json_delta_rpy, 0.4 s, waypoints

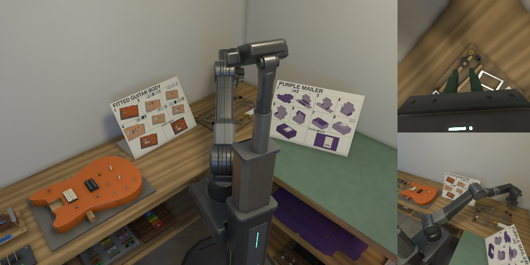R 720 -417 967, 18 -8 -98, -41 -91 0, 23. Base. Camera -783 451 1869, 75 -31 -59, -40 -91 -4

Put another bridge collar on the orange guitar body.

{"arm": {"position": {"x": 22.7, "y": -39.1, "z": -44.2}, "rotation": {"roll": -0.6, "pitch": -0.8, "yaw": -1.8}}}
